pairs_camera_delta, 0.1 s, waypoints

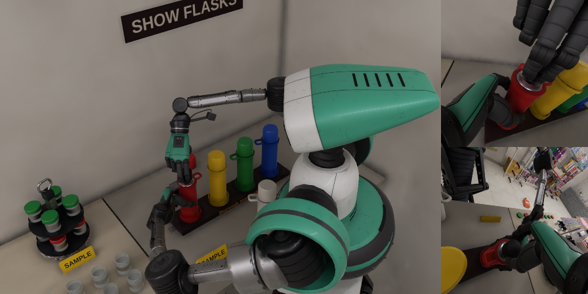R -114 87 1399, 4 80 60, -7 61 -79, 35, tips 15 20 124, 24 69 125, 6 70 125, -10 40 61, -21 40 55. L -112 175 1465, 67 14 73, 61 46 -65, 52, tips 15 -13 124, 23 -80 126, 7 -81 126, -10 -43 56, -22 -42 51. Base. Camera 1116, -3 -80 -60

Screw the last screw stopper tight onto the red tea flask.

R: position x=+0 y=-1 z=+0 rotation rx=+1.3 ry=+31.4 rz=+23.9 grip=-14 thumb thumb_x=+3 thumb_y=+23 thumb_z=-6 index index_x=-2 index_y=-12 index_z=-3 middle middle_x=+0 middle_y=-11 middle_z=-4 ring ring_x=+0 ring_y=+1 ring_z=-4 little little_x=+0 little_y=+0 little_z=-2 | L: position x=-1 y=+0 z=+0 rotation rx=-0.4 ry=+0.6 rz=+0.2 grip=-15 thumb thumb_x=+3 thumb_y=-35 thumb_z=-9 index index_x=-2 index_y=+19 index_z=-3 middle middle_x=+0 middle_y=+17 middle_z=-4 ring ring_x=+0 ring_y=+0 ring_z=+0 little little_x=+1 little_y=+1 little_z=+1 | base forward=+0 left=+0 turn_left=+0.0
